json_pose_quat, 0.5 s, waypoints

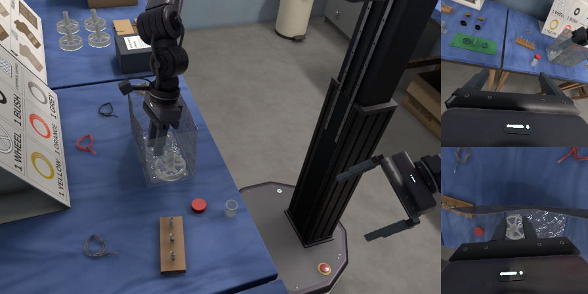R 482 26 77, 23 23 -94, 13 -97 -21, 33. L 176 368 170, 83 -16 -54, -3 -97 23, 110. Base. Camera 613 687 748, -29 -65 -70, -94 34 8
{"right": {"position": [0.482, 0.026, 0.077], "rotation": [0.113, -0.985, -0.050, -0.124], "gripper": 0.033}, "left": {"position": [0.176, 0.368, 0.170], "rotation": [0.111, 0.877, 0.040, 0.466], "gripper": 0.110}, "base": [0.000, 0.000, 0.000]}

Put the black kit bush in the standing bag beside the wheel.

{"right": {"position": [0.483, 0.025, 0.171], "rotation": [0.111, -0.985, -0.048, -0.125], "gripper": 0.058}, "left": {"position": [0.261, 0.332, 0.149], "rotation": [0.111, 0.876, 0.040, 0.468], "gripper": 0.053}}
